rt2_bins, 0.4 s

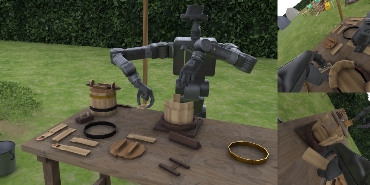R 493 -287 117, 23 -3 -97, 13 99 0, 38, tips 15 19 124, 24 72 125, 6 72 126, -10 42 56, -22 42 51. L 543 -72 257, -7 -8 -99, -85 52 2, 22, tips 15 -28 124, 24 -65 125, 6 -65 125, -10 -40 66, -22 -39 60. Base. Camera 1875 -111 638, -94 -14 -31, -15 99 0

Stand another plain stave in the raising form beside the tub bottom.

0 92 144 166 116 82 156 193 128 128 128 128 128 128 128 128 128 128 128 128 128 128 128 113 94 154 116 160 173 198 128 128 128 128 128 128 128 128 128 128 128 128 128 128 128 128 128 128
